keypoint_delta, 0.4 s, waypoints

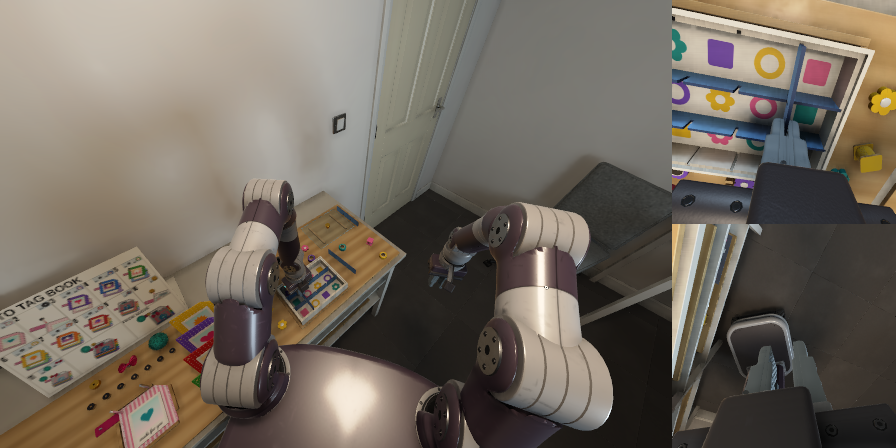R 332 690 360, 0 100 0, 98 0 -21, 20. L -135 811 385, 0 100 1, -75 0 -66, 2. Base. Camera 1712, 0 74 67, 100 0 0

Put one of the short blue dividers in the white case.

R500500500 L500502499503501504496501498 B500500500
